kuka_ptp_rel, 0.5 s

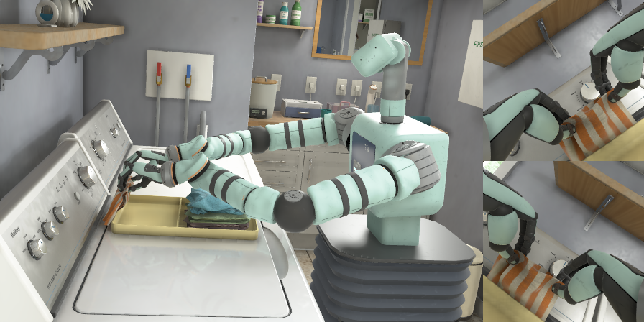R joints 75 31 -60 72 20 -51 98, 723 -35 102, 60 26 -76, 79 -3 61, 2, tips 15 34 103, 18 49 105, 4 49 105. L joints 71 31 -53 73 19 -51 92, 726 49 101, 60 -26 -76, -79 -3 -61, 1, tips 14 -32 103, 17 -45 105, 3 -45 105. Torso joints 269. Base. Camera 587 1322 529, -11 -96 -26, -99 10 8

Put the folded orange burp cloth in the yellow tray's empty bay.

R: PTP_REL {A1 -0.52, A2 0.83, A3 0.20, A4 2.17, A5 1.19, A6 -1.19, A7 -0.24}
R: GRIP(0.1)
L: PTP_REL {A1 -0.77, A2 0.64, A3 0.43, A4 2.26, A5 1.07, A6 -1.79, A7 0.20}
L: GRIP(0.4)
